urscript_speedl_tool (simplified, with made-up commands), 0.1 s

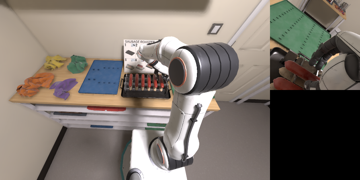R 222 562 538, 10 99 -1, 99 -10 -4, 39, tips 21 36 177, 34 96 178, 9 97 179, -14 59 83, -31 58 75. Base. Head 3 53. Camera 1535, 0 80 60, 100 0 0

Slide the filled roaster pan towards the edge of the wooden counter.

speedl(in_tool([-0.002, 0.000, -0.065, 0.00, 0.00, 0.00]), a=5)
rq_move(176)
set_thumb([0.000, 0.000, 0.000])
set_index([0.000, 0.000, 0.000])
set_middle([0.000, 0.000, 0.000])
set_ring([0.001, 0.013, 0.045])
set_little([-0.010, 0.009, -0.008])
set_base([0.000, 0.000, 0.00])
set_head([0.00, 0.00])
